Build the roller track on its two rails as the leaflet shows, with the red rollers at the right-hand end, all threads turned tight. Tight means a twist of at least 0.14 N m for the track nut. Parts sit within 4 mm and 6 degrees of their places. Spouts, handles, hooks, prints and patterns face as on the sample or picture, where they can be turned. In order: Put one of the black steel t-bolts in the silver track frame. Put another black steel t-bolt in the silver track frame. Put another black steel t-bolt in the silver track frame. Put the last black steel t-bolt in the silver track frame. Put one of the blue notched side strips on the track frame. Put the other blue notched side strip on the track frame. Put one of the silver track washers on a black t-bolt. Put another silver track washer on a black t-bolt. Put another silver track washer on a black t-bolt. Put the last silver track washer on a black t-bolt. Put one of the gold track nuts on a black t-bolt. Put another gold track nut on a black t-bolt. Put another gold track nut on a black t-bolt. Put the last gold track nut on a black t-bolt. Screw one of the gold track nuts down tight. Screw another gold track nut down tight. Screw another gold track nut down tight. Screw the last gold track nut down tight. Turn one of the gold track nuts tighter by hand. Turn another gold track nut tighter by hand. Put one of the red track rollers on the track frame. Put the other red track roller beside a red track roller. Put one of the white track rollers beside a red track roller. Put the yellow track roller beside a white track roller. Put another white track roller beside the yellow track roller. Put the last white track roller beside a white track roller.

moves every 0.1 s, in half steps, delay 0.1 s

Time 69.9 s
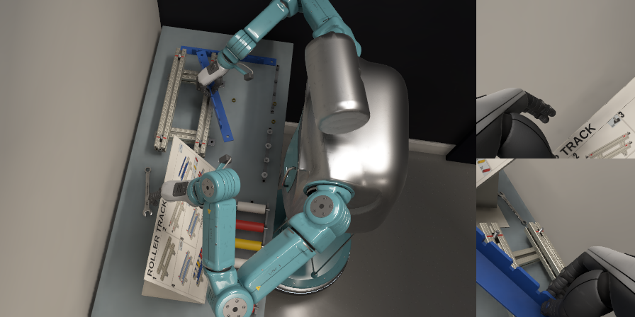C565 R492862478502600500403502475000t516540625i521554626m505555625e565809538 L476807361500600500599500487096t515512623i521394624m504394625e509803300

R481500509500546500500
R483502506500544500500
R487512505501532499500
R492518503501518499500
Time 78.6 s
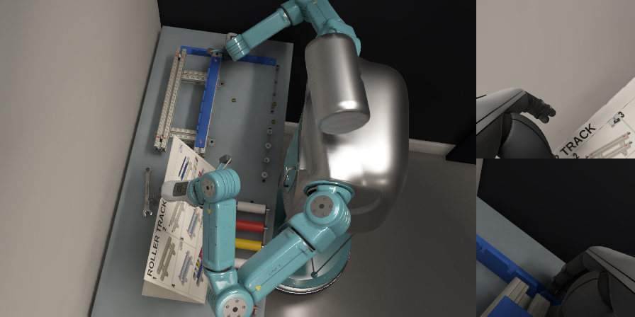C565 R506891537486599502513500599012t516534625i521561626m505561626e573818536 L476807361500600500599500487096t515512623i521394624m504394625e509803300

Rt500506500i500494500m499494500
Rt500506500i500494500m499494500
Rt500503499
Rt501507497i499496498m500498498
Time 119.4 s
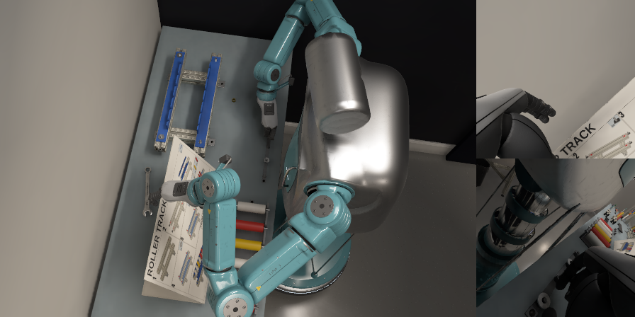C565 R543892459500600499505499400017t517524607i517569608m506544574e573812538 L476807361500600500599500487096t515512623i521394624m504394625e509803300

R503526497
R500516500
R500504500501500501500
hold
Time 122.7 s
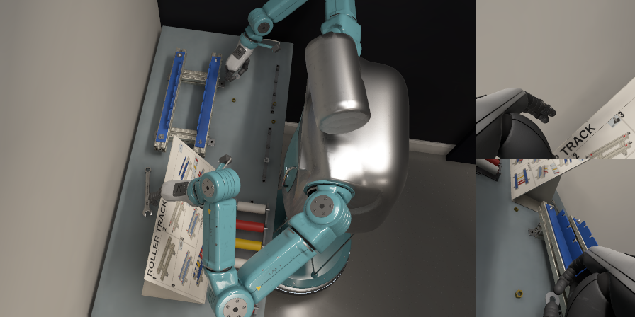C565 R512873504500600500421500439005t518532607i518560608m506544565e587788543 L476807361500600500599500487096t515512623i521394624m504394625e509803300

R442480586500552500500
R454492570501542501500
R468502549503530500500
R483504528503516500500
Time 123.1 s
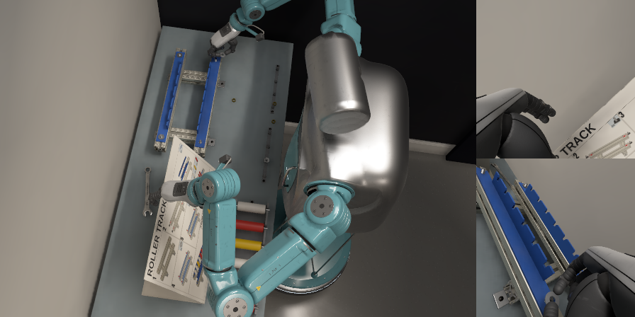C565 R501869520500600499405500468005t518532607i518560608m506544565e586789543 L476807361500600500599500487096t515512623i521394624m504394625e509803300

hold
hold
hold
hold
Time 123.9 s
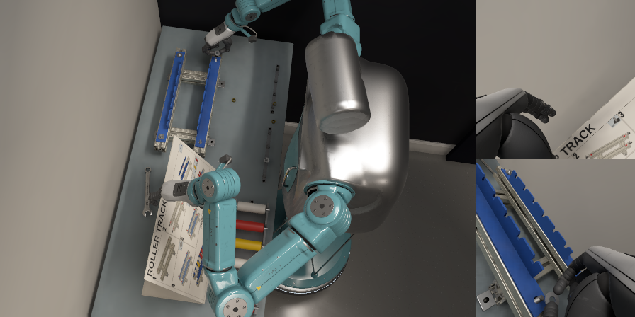C565 R496871523500600501402500478005t518532607i518560608m506544565e583792543 L476807361500600500599500487096t515512623i521394624m504394625e509803300

R496520493
R500518497
R501514499
R500508500
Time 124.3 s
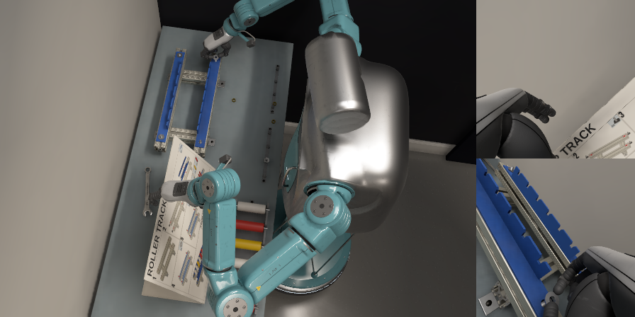C565 R495875521500600501402500478005t518532607i518560608m506544565e581795542 L476807361500600500599500487096t515512623i521394624m504394625e509803300

R500504500
R500502500
R500502500
R499502501
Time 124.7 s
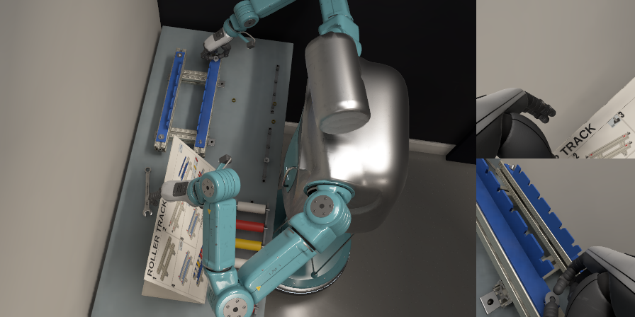C565 R495876521500600501402500478005t518532607i518560608m506544565e581795542 L476807361500600500599500487096t515512623i521394624m504394625e509803300

hold
hold
R500500500
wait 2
R500504500
R500508500
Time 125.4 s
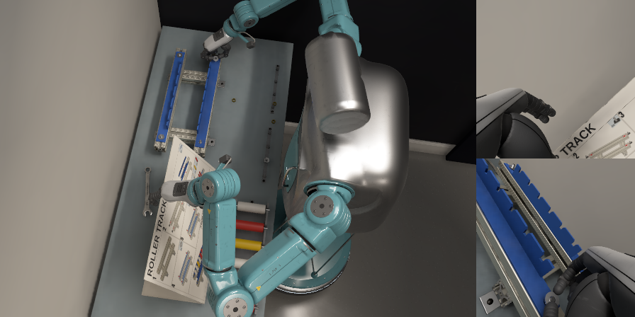C565 R495877522500600501402500478005t518532607i518560608m506544565e581795542 L476807361500600500599500487096t515512623i521394624m504394625e509803300

R500508500
R500506500
hold
hold
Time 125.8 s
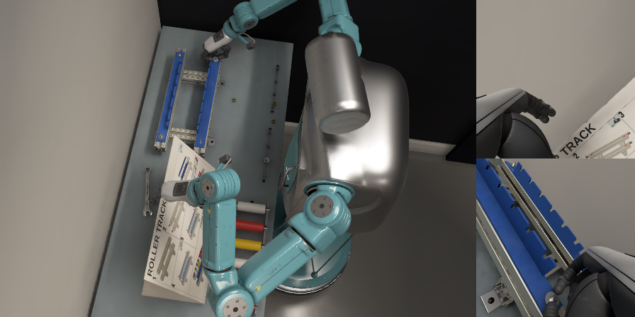C565 R495878521500600501402500478005t518532607i518560608m506544565e580796542 L476807361500600500599500487096t515512623i521394624m504394625e509803300

hold
Rt500502499i500498499
Rt499500500i500499500
Rt500499500i500501500
Rt500498500i500502500
Rt501497501i500503500
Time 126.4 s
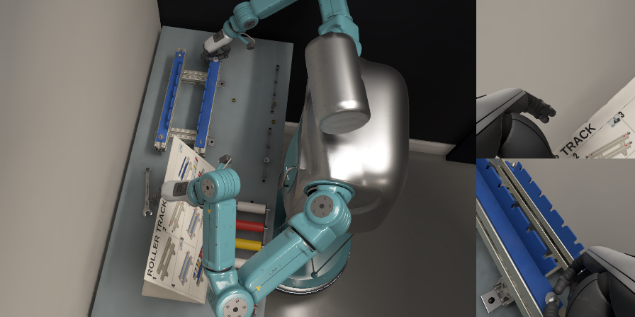C565 R495878521500600501402500478006t517531607i518560608m506544565e580796542 L476807361500600500599500487096t515512623i521394624m504394625e509803300

Rt500495500i499506500m500500502
Rt500494501i499507500m500499505
Rt499496500m500500506
Rt500498499m500500506
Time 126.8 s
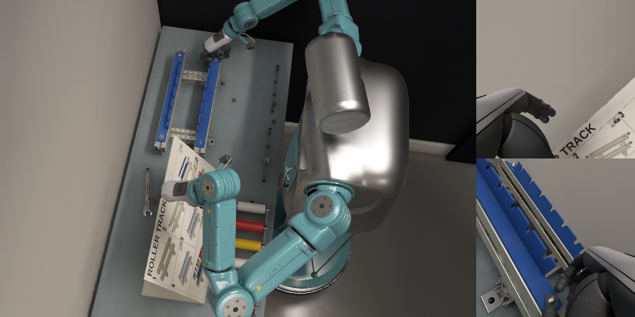C565 R495878521500600501402500478014t518526607i517566608m506544567e580796542 L476807361500600500599500487096t515512623i521394624m504394625e509803300

Rt500500499m500500504
Rm500500503
hold
hold
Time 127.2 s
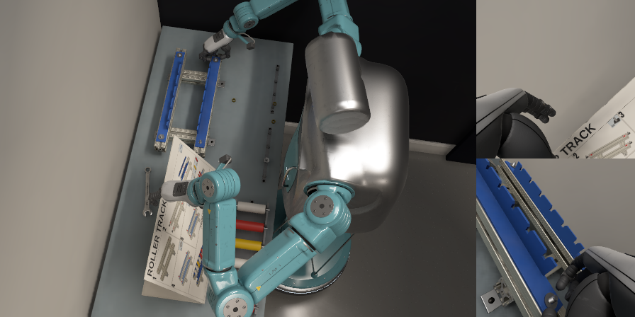C565 R495878521500600501402500478017t517524607i517569608m506543574e580796542 L476807361500600500599500487096t515512623i521394624m504394625e509803300

R501476496500498500500
R505452488500494500500
R516444463500480500500
R529458437499464499500
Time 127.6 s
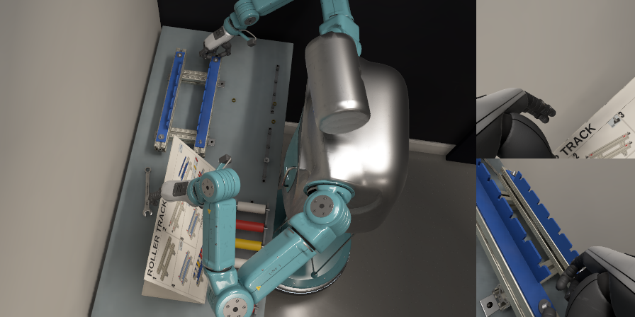C565 R496872520500600501403500475017t517524607i517569608m506544574e582794543 L476807361500600500599500487096t515512623i521394624m504394625e509803300

R538484415499452499500
R542508405499446501500
R543522398499444501500
R543524398499442499500
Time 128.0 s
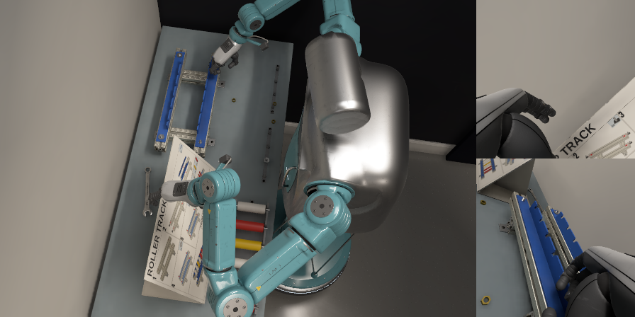C565 R504869501499600501418500442017t517525607i517569608m506544574e583791543 L476807361500600500599500487096t515512623i521394624m504394625e509803300

R544524399499442499500e470530497
R544524399499444499500
R543522401500444500500
R544524399500444500500
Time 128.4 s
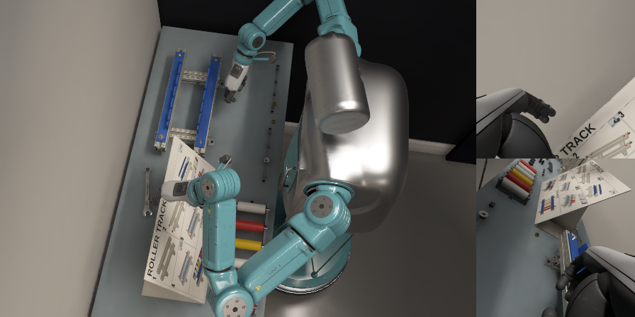C565 R514874480500600500449500414017t517525607i517569608m506544574e578798542 L476807361500600500599500487096t515512623i521394624m504394625e509803301

R544524399500444500500
R544524399499442499500
R544524399499442499500
R543522401500444500500
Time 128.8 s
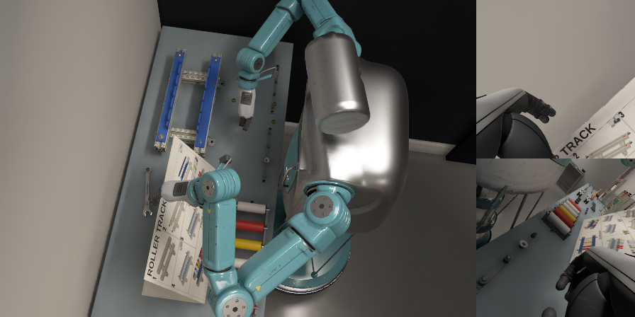C565 R523879461500600500484500401017t517525607i517569608m506544574e567810538 L476807361500600500599500487096t515512623i521394624m504394625e509803301

R543522401500446500500e424558446
R540522407500448500500
R533522424500458500500
R525520447500470500500
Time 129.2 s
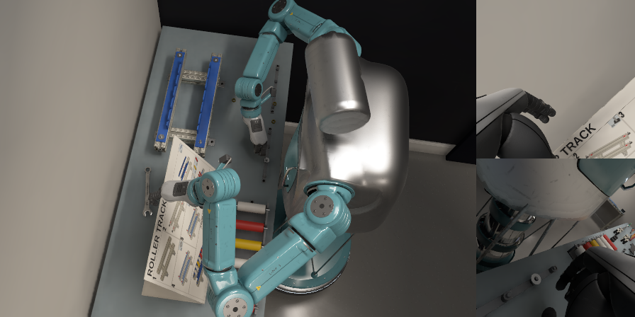C565 R533885438499600500529500404017t517525607i517569608m506544574e552822527 L476807361500600500599500487096t515512623i521394624m504394625e509803300

R513512474499484499500
R505504491
R501500499500500500500
R500500500
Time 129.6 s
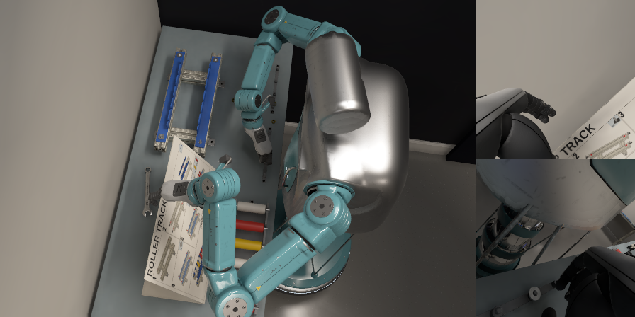C565 R536887433500600500539500408017t517525607i517569608m506544574e547827520 L476807361500600500599500487096t515512623i521394624m504394625e509803300

hold
R500502500
R511514494
R524528489
R522532491
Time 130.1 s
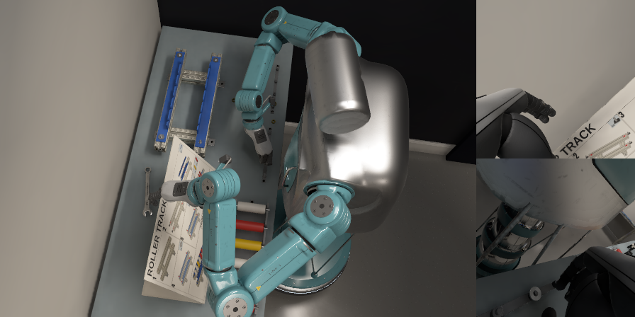C565 R537888433500600500539500408017t517525607i517569608m506544574e547828520 L476807361500600500599500487096t515512623i521394624m504394625e509803300

R514530494
R508528497
R503526500
R500516500
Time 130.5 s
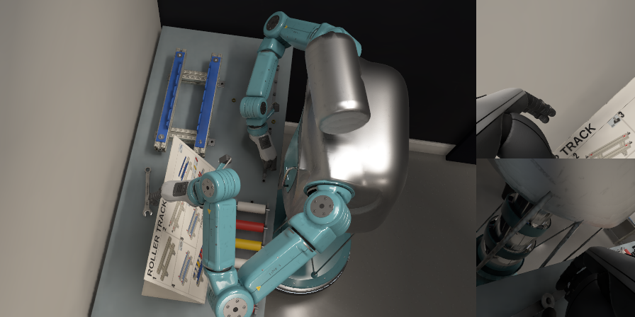C565 R540895431500600500538500408017t517525607i517569608m506544574e549831518 L476807361500600500599500487096t515512623i521394624m504394625e509803300

hold
hold
hold
Rt500505500i500495500
hold
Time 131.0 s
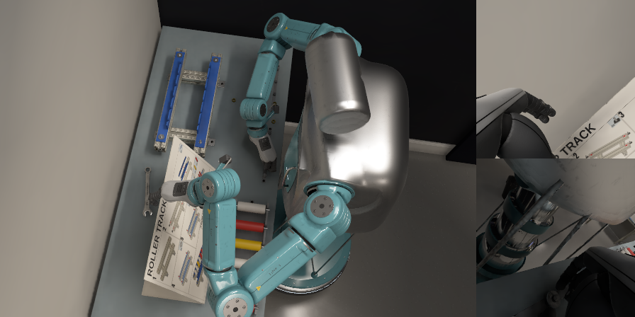C565 R540897431500600500538500408017t517525607i517569608m506544574e549832518 L476807361500600500599500487096t515512623i521394624m504394625e509803300

Ri501495500
Rt500502500i501495500
Rt500502500i501495500
Ri500495500
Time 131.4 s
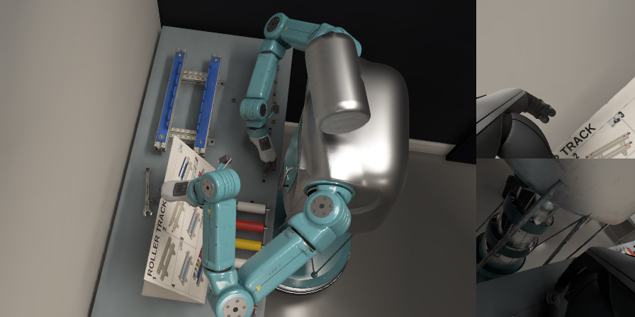C565 R540897431500600500538500408008t517530607i518562608m506544574e549832518 L476807361500600500599500487096t515512623i521394624m504394625e509803300

Rt500499499i500499499
Rt500501498i500498498m500500499
Rt501502498i501497498m500500497
hold
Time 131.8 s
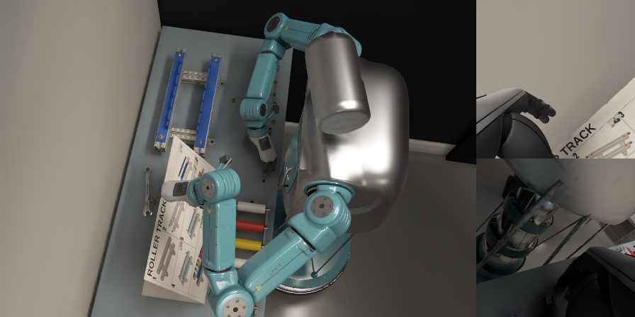C565 R540896431500600500538500408007t517530606i518560607m506544573e549832518 L476807361500600500599500487096t515512623i521394624m504394625e509803300

R500498500t500502500i500497499m500500497
R500496500t500502500i500496499m500500497
R500492500m500500497
R500486500t500502499m500500497
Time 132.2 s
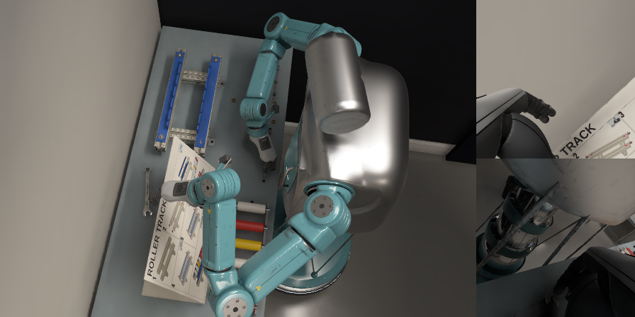C565 R540896431500600500538500408005t518531606i518559608m507544569e549832518 L476807361500600500599500487096t515512623i521394624m504394625e509803300

R490476502500504500500
R475464507501514499500m500500497
R450458513500528497500
R419454520500544500500
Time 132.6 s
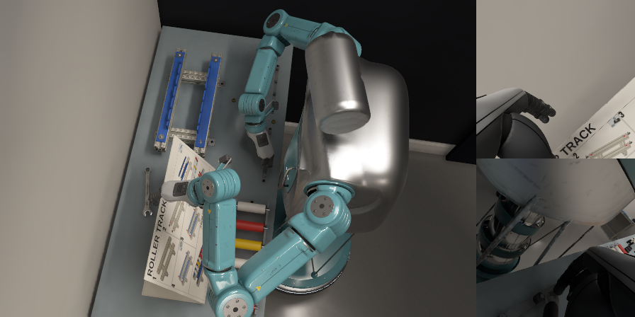C565 R538891432500600500534500406005t518532607i518559608m507544567e549830519 L476807361500600500599500487096t515512623i521394624m504394625e509803300

R398454525500554500500
R391454527500558500500
R391454527500558500500
R391454527500558500500
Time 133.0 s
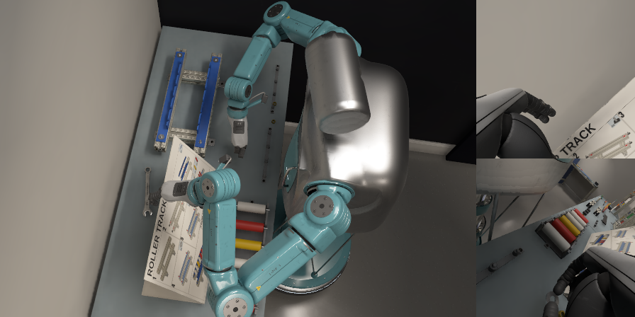C565 R515880437501600500493500400005t518532607i518559608m507544565e548825523 L476807361500600500599500487096t515512623i521394624m504394625e509803300

R392454525499558501500
R395458525500558503500
R407470523501550501500
R428488518500538500500e480496489
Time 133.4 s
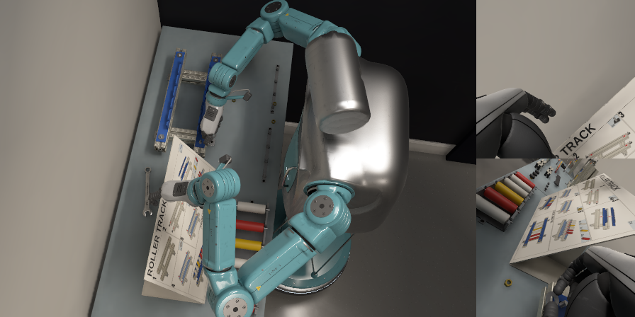C565 R492871442500600500452500412005t518532607i518559608m507544565e545822523 L476807361500600500599500487096t515512623i521394624m504394625e509803300

R455498510500526500500
R480502504
hold
R500500500500500503500
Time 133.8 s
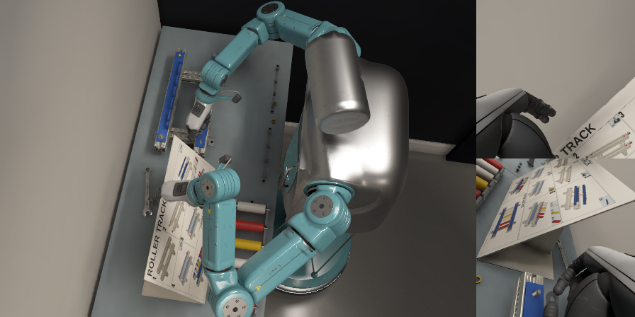C565 R484870444501600500439500421005t518532607i518559608m507544565e541822521 L476807361500600500599500487096t515512623i521394624m504394625e509803300

hold
hold
R501506487
R503512476
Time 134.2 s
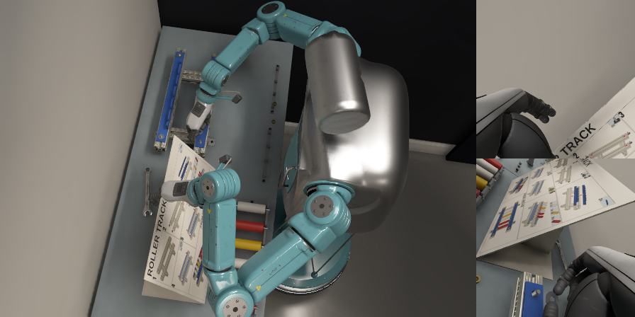C565 R484870444500600500439500421005t518532607i518559608m507544565e542822521 L476807361500600500599500487096t515512623i521394624m504394625e509803300

R503518476
R501518482
R500518492
R500518497
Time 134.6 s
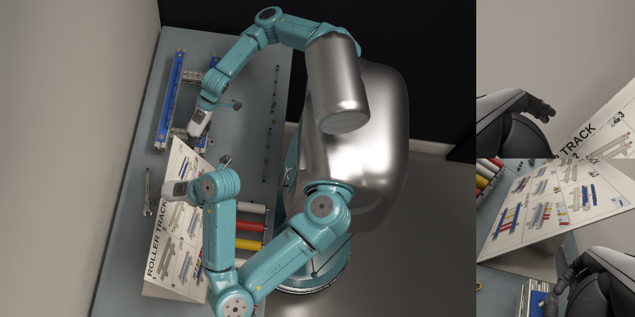C565 R484874439500600500439500421005t518532607i518559608m507544565e540825518 L476807361500600500599500487096t515512623i521394624m504394625e509803300

R500514500
R500510500
hold
hold
